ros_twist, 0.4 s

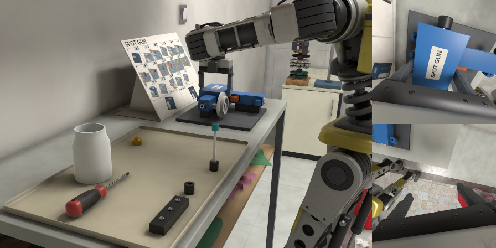R 330 -309 221, 0 0 -100, 71 -71 0, 110. L 483 10 82, 0 -1 -100, -94 -33 1, 93. Base. Camera -328 1050 391, 64 -70 -31, -74 -68 1

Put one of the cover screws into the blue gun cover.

right_twist: {linear: {x: 0.000, y: 0.000, z: 0.000}, angular: {x: 0.00, y: 0.00, z: 0.00}}
right_gripper: {position: 0.110}
left_twist: {linear: {x: -0.002, y: 0.005, z: 0.081}, angular: {x: 0.00, y: 0.00, z: 0.02}}
left_gripper: {position: 0.093}
cmd_vel: {linear: {x: 0.000, y: 0.000}, angular: {z: 0.000}}
